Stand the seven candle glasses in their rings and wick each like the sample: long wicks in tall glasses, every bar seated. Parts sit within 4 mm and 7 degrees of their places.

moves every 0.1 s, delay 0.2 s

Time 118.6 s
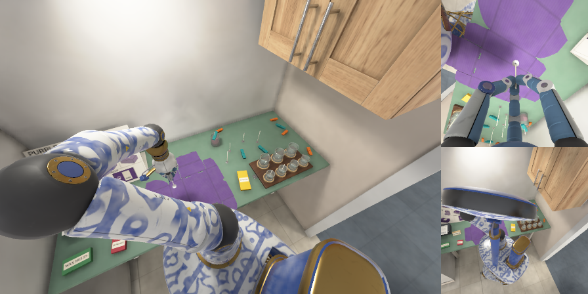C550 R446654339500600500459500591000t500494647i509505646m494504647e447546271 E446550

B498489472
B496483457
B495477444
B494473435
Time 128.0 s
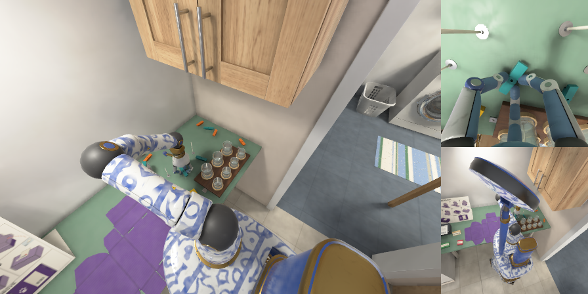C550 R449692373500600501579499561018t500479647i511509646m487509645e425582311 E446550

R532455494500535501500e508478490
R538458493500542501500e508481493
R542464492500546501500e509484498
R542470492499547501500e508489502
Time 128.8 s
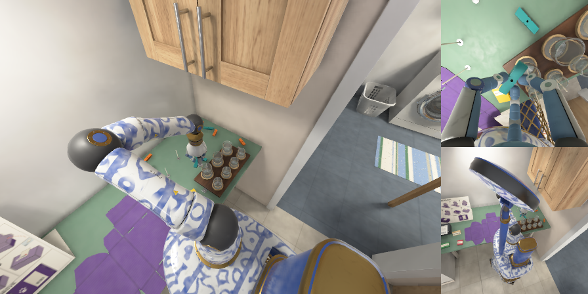C550 R478663367497600503591504458018t500479647i512509646m487509646e431568308 E446550

R510496499499511500500
hold
R500500500500500499500
hold
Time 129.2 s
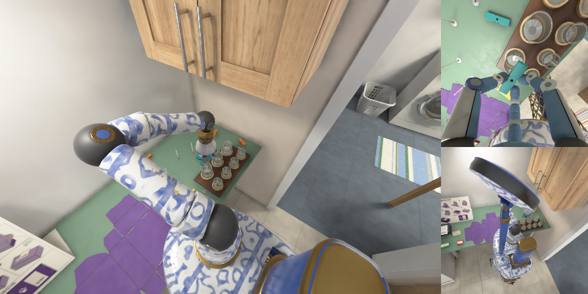C550 R483661366496600503581505441018t500479647i512509646m487509646e432568310 E446550

R500501500
R499507500497497499500
R499514500495495498500
R500519500
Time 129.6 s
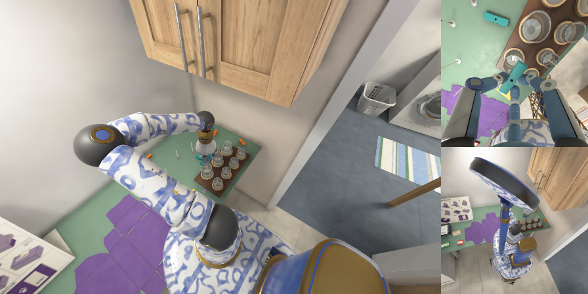C550 R483661366497600503581504442018t500479647i512509646m487509646e432569311 E446550

R500520500
R500520500
R500520500i498494498m500497499
R499516500e497510506
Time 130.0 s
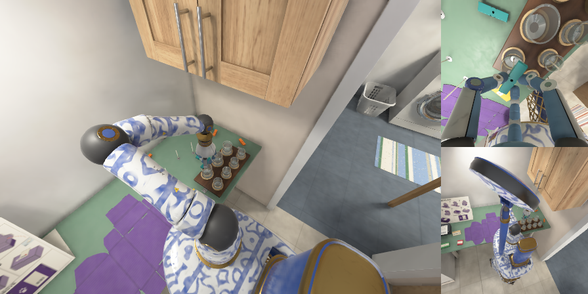C550 R482669366499600498583500445018t500479647i512509646m487509646e431573315 E446550

R500512500
R500506500
hold
hold
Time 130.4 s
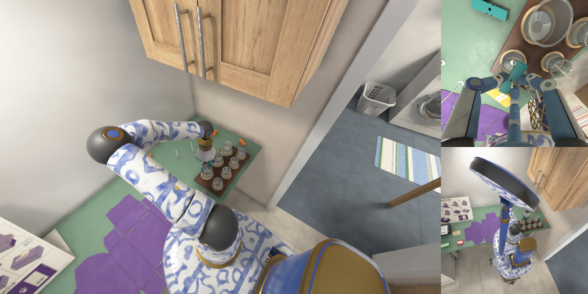C550 R482676366499600498583500445018t500479647i512509646m487508645e431576317 E446550

Rt500505498i499496499m499498500
Rt500502499i499498499m500499500
R500499500t500499500i501500500m499500500
Rt500499500i501501500m499501500
Rt500498500i502501500m498501500
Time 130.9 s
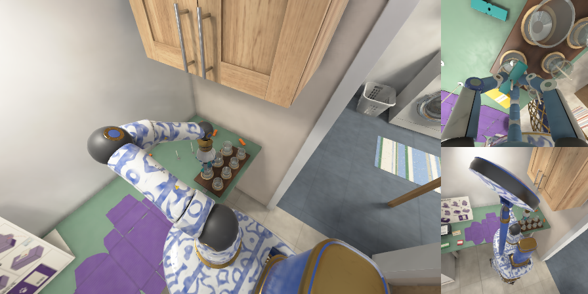C550 R482676366499600498583500445020t500478647i512509646m486509646e431576317 E446550

Rt500498500i503501500m497502500
Rt500495499i507503500m494503500
Ri510504500m492504500
Rm494503501
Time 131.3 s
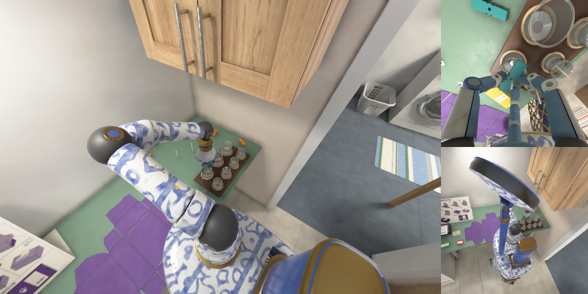C550 R482676366499600498583500445027t500475647i515511646m483511646e431576317 E446550

Rm496502501
Rm498501501
Rt500501500i501500500
R500498500500499500500m499500500
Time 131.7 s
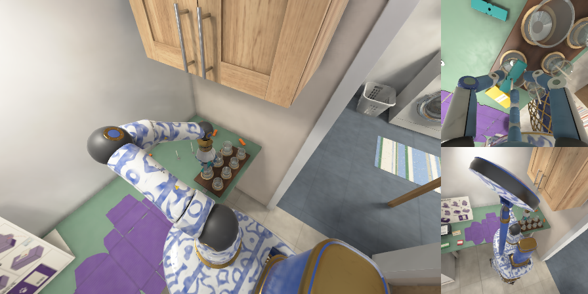C550 R482676366499600498583500445039t500472647i523514646m477514646e431576317 E446550

R497491501500496500500
R492484503500492500500
R480485506501481501500
R469490510502470502500e498492485
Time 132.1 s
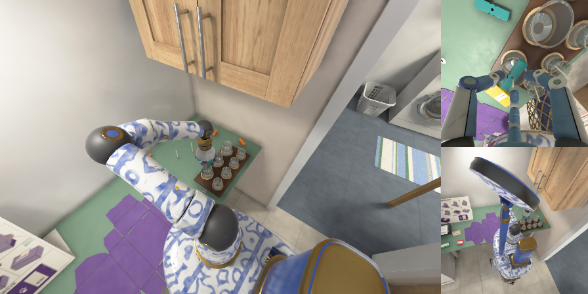C550 R480671367499600498588500452038t500473647i524514646m476514646e431574315 E446550

R459498514502460502500
R454504516503455502500
R451508516503452502500e497500493
R450509516504452502500e496503496
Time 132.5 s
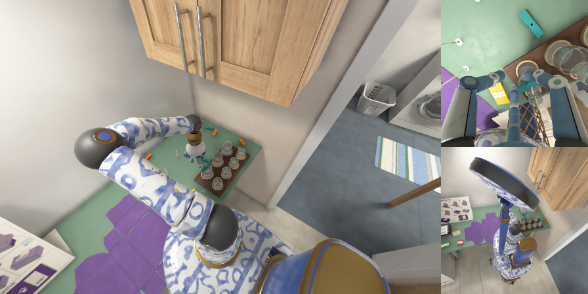C550 R465671372497600500600503500039t500473647i524514646m476514646e430571309 E446550

R450510516504452502500e497504499
R451510516504452502500e498505502
R452510517505452501500e498507504
R451510517505452501500e497509506
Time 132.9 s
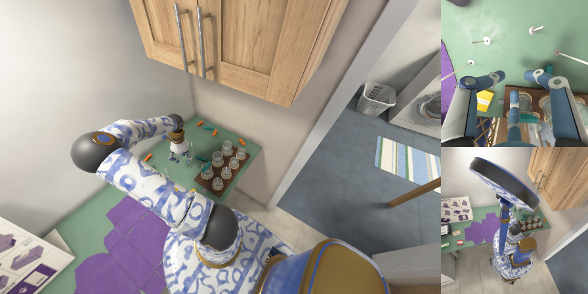C550 R444675379495600502576502565039t500473647i524514646m476514646e428573309 E446550

R451510516505452501500e497510507
R451510516505452501500e498512509
R451510516506452500500e498514511
R452510517506453500500e498516512
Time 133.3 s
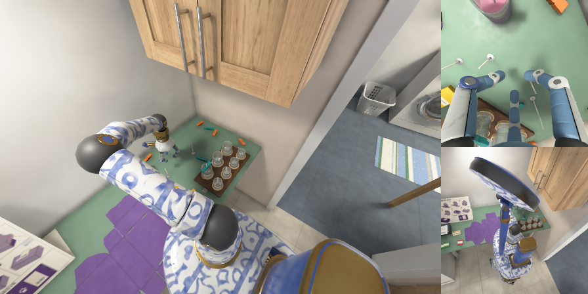C550 R421679387493600504507496600039t500473647i524514646m476514646e427578312 E446550

R452510517506452500500e498519514
R452510517506452500500e499522516
R453509516506454500500
R458509515506459499500
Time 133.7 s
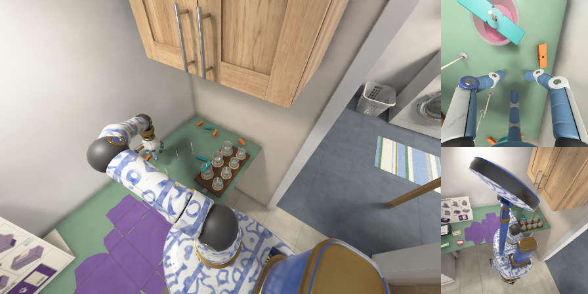C550 R401684394491599507442489581039t500473647i524514646m476514646e426587317 E446550

R467507512505468499500
R477505508504478500500
R489502504502488501500
hold
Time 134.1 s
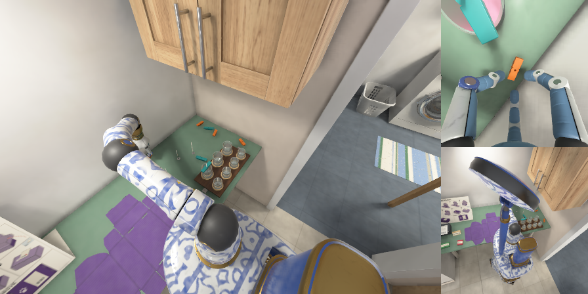C550 R388686398489599508414486549039t500473647i524514646m476514646e427596323 E446550

R500500501
hold
R500500500500500500500
R501500500
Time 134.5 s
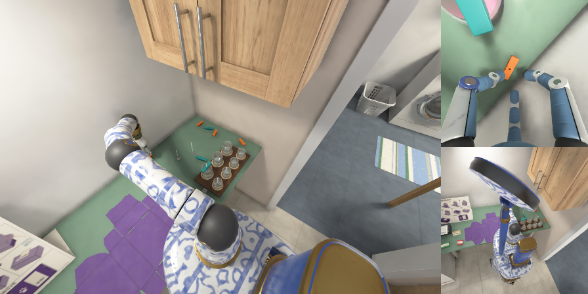C550 R387687398488599508413486548039t500473647i524514646m476514646e427596324 E446550

R501505500501498500500
R502511500501496500500
R502519500501496499500
R501523500500497500500
R500520500
